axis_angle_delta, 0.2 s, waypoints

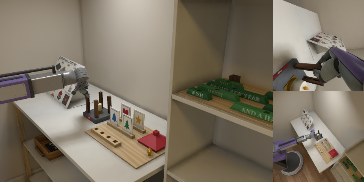R 710 191 940, 54 20 -82, -32 95 2, 0, tips 17 36 121, 17 62 122, 7 33 70, -8 29 64, -17 30 57. Base. Camera 371 -1199 1494, 41 84 -35, 90 -43 1

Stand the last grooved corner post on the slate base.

position: 0.0 0.0 -0.2; thumb: 0.4 3.1 -1.7; index: 0.5 -3.2 -1.5; middle: 0.0 0.0 0.0; ring: 0.0 0.0 -0.1; little: 0.0 0.0 0.1
base: 0.0 0.0 0.0
